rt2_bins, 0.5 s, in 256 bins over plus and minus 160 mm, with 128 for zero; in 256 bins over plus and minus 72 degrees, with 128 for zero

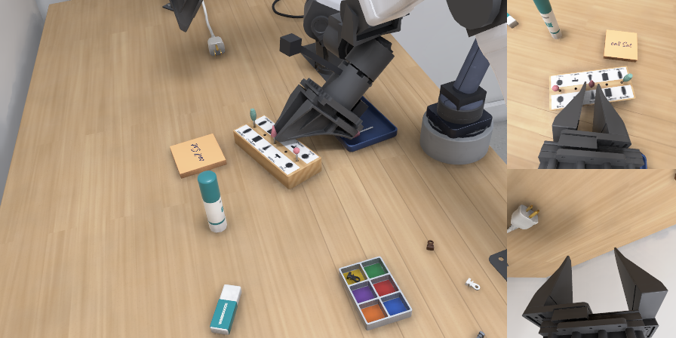R 303 -386 129, 57 -13 -81, 40 91 14, 75. L 248 -97 47, 75 8 -66, -1 -99 -14, 18. Camera 445 510 540, -18 -73 -66, -94 33 -11

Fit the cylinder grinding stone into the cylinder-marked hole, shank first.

0 128 128 128 128 128 128 0 118 127 144 130 144 129 182
